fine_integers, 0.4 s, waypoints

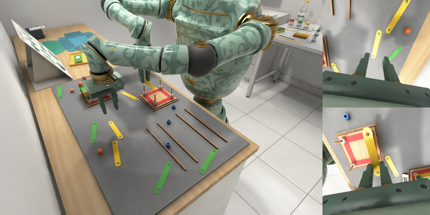R 400 -30 121, 0 -1 -100, 100 0 0, 17. L 605 66 122, 0 -1 -100, 100 -3 0, 33. Base. Camera 757 610 550, -44 -64 -63, -82 58 -2
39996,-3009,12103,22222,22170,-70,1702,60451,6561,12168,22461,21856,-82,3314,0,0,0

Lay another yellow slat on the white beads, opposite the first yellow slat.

39875,-3152,10733,22227,22171,-75,1001,60509,6691,8364,22463,21859,-85,3315,4,0,-1
